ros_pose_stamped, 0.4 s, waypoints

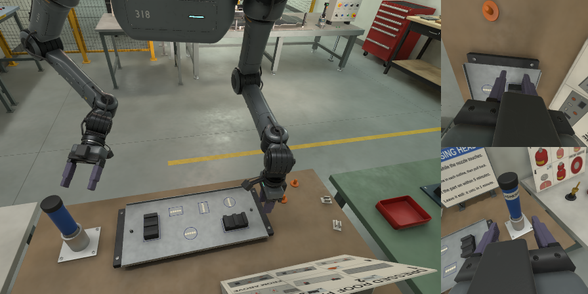R 283 -294 181, 89 -11 -45, -12 -99 0, 72. L 285 297 94, 1 0 -100, 99 13 0, 35. Base. Camera 751 101 758, -75 5 -66, 2 100 5
right_pose: {position: {x: 0.2826, y: -0.2938, z: 0.1812}, orientation: {x: 0.851, y: -0.051, z: 0.522, w: 0.031}}
right_gripper: {position: 0.0723}
left_pose: {position: {x: 0.2853, y: 0.2966, z: 0.0936}, orientation: {x: 0.660, y: 0.751, z: 0.000, w: 0.003}}
left_gripper: {position: 0.0353}
base: {forward: 0.0000, left: 0.0000, turn_left: 0.000}

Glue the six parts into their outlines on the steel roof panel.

right_pose: {position: {x: 0.2827, y: -0.2938, z: 0.1812}, orientation: {x: 0.851, y: -0.051, z: 0.522, w: 0.031}}
left_pose: {position: {x: 0.2386, y: 0.4536, z: 0.0937}, orientation: {x: 0.702, y: 0.713, z: 0.002, w: 0.000}}
base: {forward: -0.0001, left: 0.0000, turn_left: 0.000}
